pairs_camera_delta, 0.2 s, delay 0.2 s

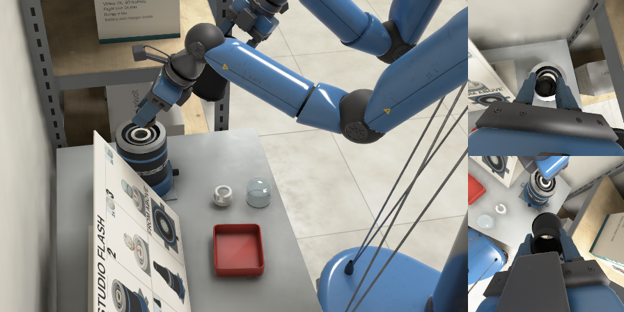R -17 -219 1339, -57 67 48, -73 -68 8, 52. L -187 -89 1304, -60 53 60, 15 -66 74, 40. Camera 1029, 3 -74 -67

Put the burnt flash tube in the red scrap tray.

R: position x=+1 y=+0 z=-1 rotation rx=+0.1 ry=-0.1 rz=+0.1 grip=-9 | L: position x=+64 y=+49 z=-41 rotation rx=-0.1 ry=-2.9 rz=-3.0 grip=-10
